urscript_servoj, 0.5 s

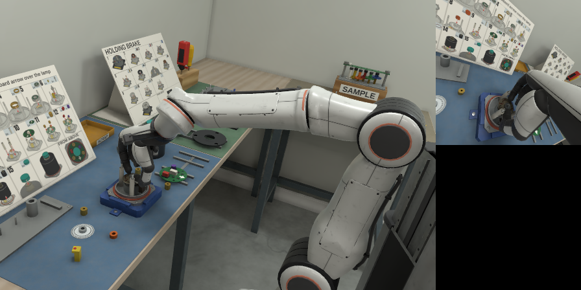R joints 27 -14 122 -39 44 31, 484 -264 919, 4 -5 -100, 61 -79 6, 11, tips 24 43 155, 25 90 156, 9 62 105, -14 57 94, -30 56 84. Torso joints 315. Base. Camera 355 604 1489, -8 -89 -45, -99 2 14
servoj([0.4673, -0.2505, 2.1277, -0.6723, 0.7701, 0.5348])
rq_move(234)
set_thumb([0.024, 0.043, 0.155])
set_index([0.025, 0.090, 0.156])
set_middle([0.009, 0.062, 0.105])
set_ring([-0.014, 0.057, 0.094])
set_little([-0.030, 0.056, 0.084])
set_torso([0.315])
set_base([0.000, 0.000, 0.0000])

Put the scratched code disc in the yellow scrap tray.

servoj([0.4687, -0.2506, 2.1339, -0.6745, 0.7605, 0.5424])
rq_move(247)
set_thumb([0.024, 0.048, 0.155])
set_index([0.025, 0.085, 0.156])
set_little([-0.031, 0.056, 0.084])
set_base([0.000, 0.000, 0.0002])
